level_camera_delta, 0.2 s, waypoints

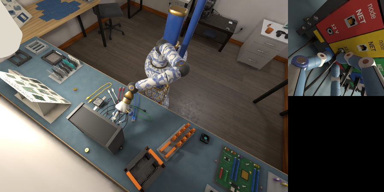R -131 829 300, -43 56 -71, -89 -41 21, 15, tips 0 -18 146, 8 5 143, -17 8 146. Base. Camera 953, 6 85 52, 100 -7 0

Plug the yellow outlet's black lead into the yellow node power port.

R500502501498500502502t500500500i504502501m501501500
